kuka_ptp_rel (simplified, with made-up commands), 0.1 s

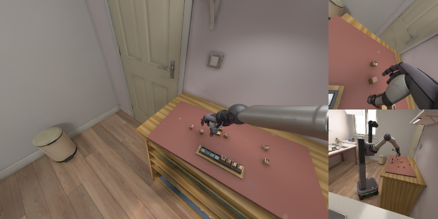R joints 158 35 5 112 -47 -18 4, 507 -212 934, -1 -1 -100, 95 32 -2, 39, tips 13 4 104, 13 75 105, 5 37 62, -8 33 55. Torso joints 691. Base. Head 0 40. Camera 135 -2 1373, 77 0 -64, 0 -100 0

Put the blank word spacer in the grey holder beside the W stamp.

PTP_REL {A1 -1.27, A2 -5.40, A3 -1.61, A4 -0.30, A5 2.85, A6 2.23, A7 5.12}
GRIP(39.0)
